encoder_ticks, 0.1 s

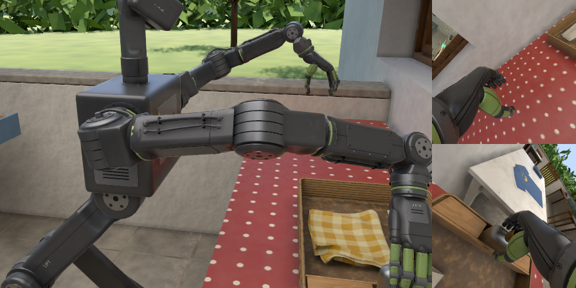R joints 104 15 -127 47 -89 94 -68, 622 -284 108, -8 0 -100, 6 -100 -1, 67, tips 15 6 124, 21 88 125, 4 88 126, -13 88 122, -28 90 109. L joints 118 75 -93 81 90 -78 6, 503 495 273, 0 0 -100, -100 1 0, 63, tips 15 -8 124, 21 -86 125, 4 -86 125, -12 -85 122, -27 -88 109. Torso joints 342. Base. Camera 384 -926 565, -16 93 -33, 98 17 1
3231,2215,604,2585,1034,3121,1275,67,15,6,124,21,88,125,4,88,126,-13,88,122,-28,90,109,3386,2902,995,2970,3070,1160,2114,63,15,-8,124,21,-86,125,4,-86,125,-12,-85,122,-27,-88,109,342,0,0,2048

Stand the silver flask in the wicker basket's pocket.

3253,2213,609,2581,1038,3140,1259,66,15,6,124,21,87,125,4,87,126,-13,88,122,-28,90,109,3386,2902,995,2970,3070,1160,2114,63,15,-9,124,21,-86,125,4,-86,125,-12,-86,122,-28,-88,109,342,0,0,2048
